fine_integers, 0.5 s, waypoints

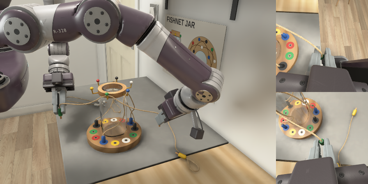R 525 -286 123, -14 66 -74, 98 21 1, 12. L 235 -119 125, -14 -69 -71, -98 19 1, 12. Base. Camera 235 -812 487, 34 84 -42, 93 -37 0
52545,-28633,12278,-15669,-19551,-6143,1154,23535,-11863,12536,15716,-18967,6360,1214,0,0,0

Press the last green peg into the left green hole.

49007,-24915,8384,-15224,-19856,-5959,0,28119,-12858,8629,19561,-16150,7915,0,7,1,-1
